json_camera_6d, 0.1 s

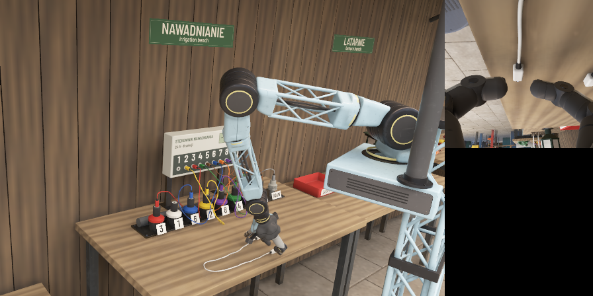R 204 400 1700, 29 75 59, -61 -34 72, 26, tips 0 -26 157, 30 125 157, 0 24 160, -30 125 157. Camera 868, 8 -96 -28
{"arm": {"position": [0.204, 0.400, 1.700], "rotation": [-0.743, 0.566, -0.358, -0.606, -0.339, 0.720], "gripper": 0.026, "thumb": [0.000, -0.026, 0.157], "index": [0.030, 0.125, 0.157], "middle": [0.000, 0.024, 0.160], "ring": [-0.030, 0.125, 0.157]}}

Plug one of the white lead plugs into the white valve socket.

{"arm": {"position": [0.203, 0.403, 1.701], "rotation": [-0.743, 0.565, -0.359, -0.603, -0.334, 0.724], "gripper": 0.026, "thumb": [0.000, -0.026, 0.158], "index": [0.030, 0.125, 0.156], "middle": [0.000, 0.024, 0.160], "ring": [-0.030, 0.125, 0.156]}}
